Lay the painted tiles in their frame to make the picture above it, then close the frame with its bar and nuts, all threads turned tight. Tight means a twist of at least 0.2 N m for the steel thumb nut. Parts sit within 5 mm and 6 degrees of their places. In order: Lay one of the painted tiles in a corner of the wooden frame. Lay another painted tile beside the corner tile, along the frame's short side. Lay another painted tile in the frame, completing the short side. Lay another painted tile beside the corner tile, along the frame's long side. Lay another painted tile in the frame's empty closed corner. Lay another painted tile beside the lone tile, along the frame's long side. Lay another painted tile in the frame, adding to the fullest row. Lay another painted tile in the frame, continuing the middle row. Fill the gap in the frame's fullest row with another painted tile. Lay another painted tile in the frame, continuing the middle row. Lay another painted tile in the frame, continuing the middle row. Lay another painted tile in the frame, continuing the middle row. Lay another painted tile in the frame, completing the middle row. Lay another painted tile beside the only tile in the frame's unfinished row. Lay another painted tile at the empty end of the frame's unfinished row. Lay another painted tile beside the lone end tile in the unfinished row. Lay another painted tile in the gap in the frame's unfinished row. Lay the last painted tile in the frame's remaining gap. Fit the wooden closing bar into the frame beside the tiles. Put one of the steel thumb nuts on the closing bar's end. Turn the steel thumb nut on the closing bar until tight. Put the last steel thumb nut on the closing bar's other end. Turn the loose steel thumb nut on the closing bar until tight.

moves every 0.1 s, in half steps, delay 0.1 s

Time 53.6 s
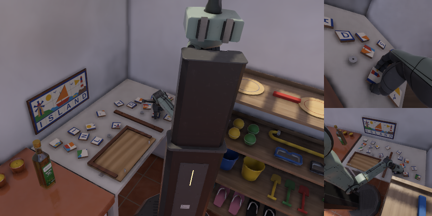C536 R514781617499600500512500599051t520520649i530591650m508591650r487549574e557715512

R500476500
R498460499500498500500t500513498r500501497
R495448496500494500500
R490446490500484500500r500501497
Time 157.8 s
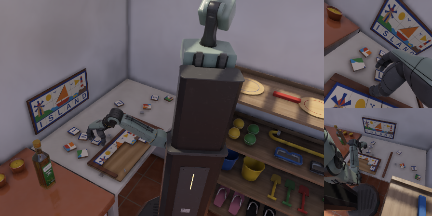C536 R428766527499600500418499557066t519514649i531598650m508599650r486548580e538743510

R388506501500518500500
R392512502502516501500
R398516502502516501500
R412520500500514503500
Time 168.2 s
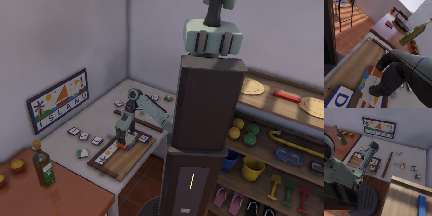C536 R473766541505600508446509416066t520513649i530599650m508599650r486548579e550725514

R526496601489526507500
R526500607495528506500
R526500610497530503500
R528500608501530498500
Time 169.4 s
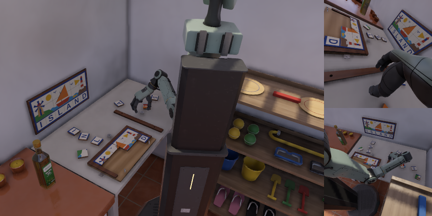C536 R490766611499600499405499468066t520513649i530599650m508599650r486548580e544718544

R524514603503528497500
R523518599501528498500
R518522582503524500500
R513522563503516500500
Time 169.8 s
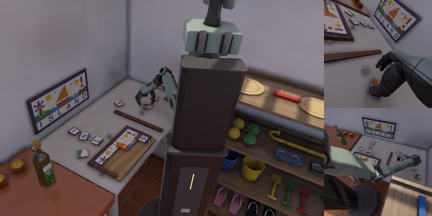C536 R496769634500600499401499489067t520513649i530599650m508599650r486548580e545712558

R508518538503510500500
R502512517
R499506504
hold
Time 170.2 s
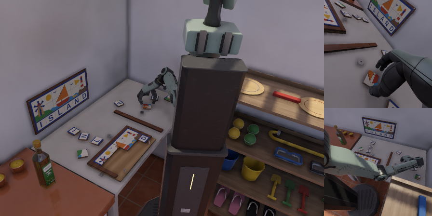C536 R497773641499600499400499495067t520513649i530599650m508599650r486548580e545709564

hold
hold
hold
R498514499501502498500
R497526500
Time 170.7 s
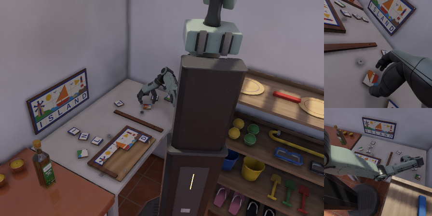C536 R497773641500600500400500495067t520513649i530599650m508599650r486548580e545709564

R498530499
R500528500500500500500t500502500i500498500m500498500
R500524500t500506500i500495500m500495500
R500516500m500495500
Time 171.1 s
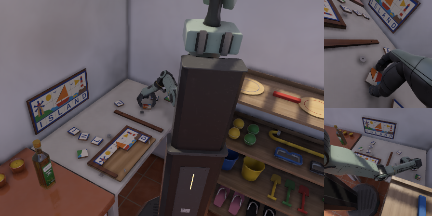C536 R497780641500600500400500496065t520514649i530598650m508598650r486548580e544708564

Rt500505500i500495500m500495500
R500502500t500504500i500495500m500495500
Ri500495500m500495500
Rt500499500i500495500m500499500
Rt500502500i500499500m500499500
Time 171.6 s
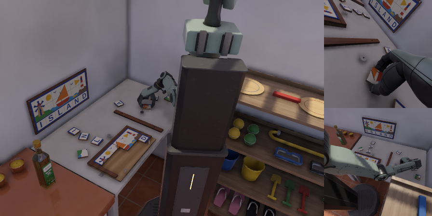C536 R497781641500600500400500496053t520519649i531592650m508592650r486548580e544708565

Rt500508499i500498499m500497499r500500498
Rt501514498i500496499m500495498r500500496
Ri500494499m500494498
Rt501513498i499493499m500493498r500500496
Rr500500497
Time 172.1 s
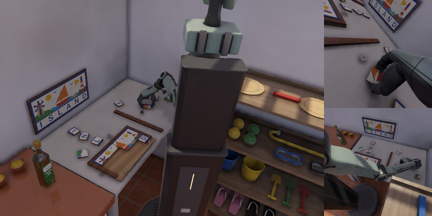C536 R497781641500600500400500496052t520521648i531592650m508591650r486548576e544708565

R500500500r500501497
R500492500r500501497e499492502
R500480500e499478502
R500464500r500501497e499464502
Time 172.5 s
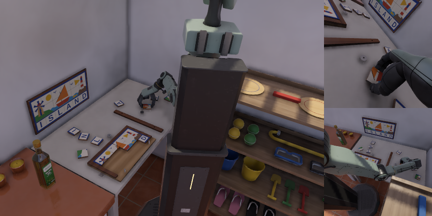C536 R497780641500600500400500496051t520521648i530591650m508591649r486549572e544708565

R500452500e500458500
R500444500r500501497e500458500
R500450500e500458500
R500456500e500458500
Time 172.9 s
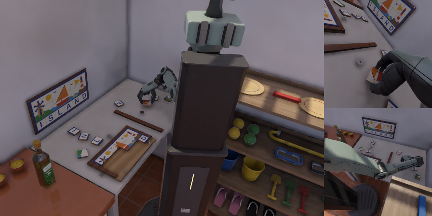C536 R497770641500600500400500496051t520521648i530591650m508591649r486550569e544699564

R500460500e499458502
R500460500e499458502
R500458500e499458502
R500458500e500458500
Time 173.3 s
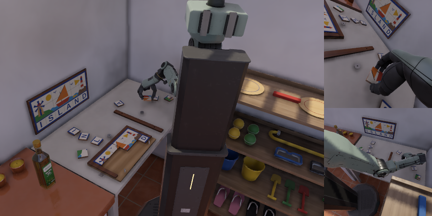C536 R497761641500600500400500496051t520521648i530591650m508591649r486551568e544690564

R500458500r500501499e500458500
R500464500e499458502
R500478500e500462503
R500492500
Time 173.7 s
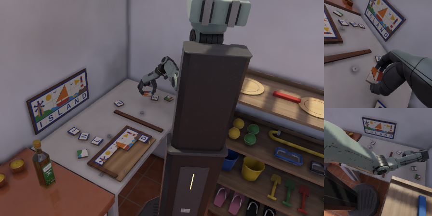C536 R497752641500600500400500496051t520521648i530591650m508591649r486551567e544680564

R500498500
hold
hold
hold
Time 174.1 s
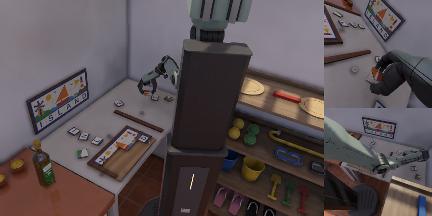C536 R497751641500600500400500496051t520521648i530591650m508591649r486552567e544678565

R499498494500502500500
R497500487500506500500
R491504470500514500500
R487506450500524500500
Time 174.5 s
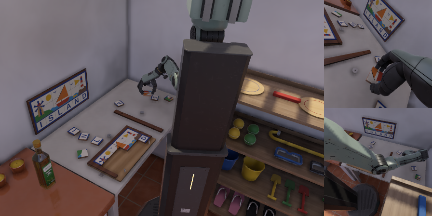C536 R496751639500600500400500500051t520521648i530591650m508591649r486552567e545679563

R482508431500532500500
R478508420500538500500
R477508414499540502500
R476510410499542502500
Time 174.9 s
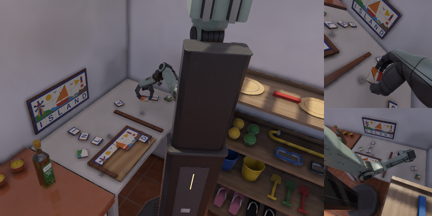C536 R492753623501600500403501525051t520521648i530591650m508591649r486552567e547689542

R475512407500544500500
R476510410500542500500
R478508417500538500500
R478510423500536500500
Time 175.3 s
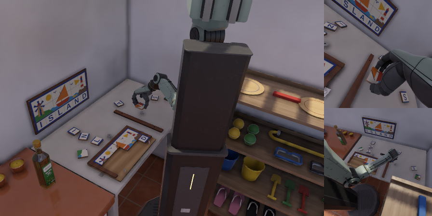C536 R487755603501600500416501555051t520521648i530591650m508591649r486552567e552695517

R480510429499534502500
R481508435499532502500
R482506436500530500500
R482508436500530500500
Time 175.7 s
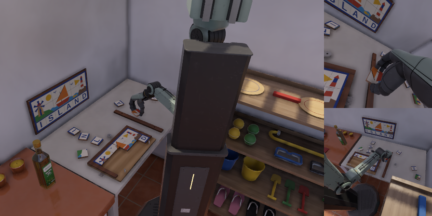C536 R482757588501600500433501574051t520521648i530591650m508591649r486552567e560695504

R481508438499530502500
R483506439499530502500
R484506438499530502500
R482508434499530502500
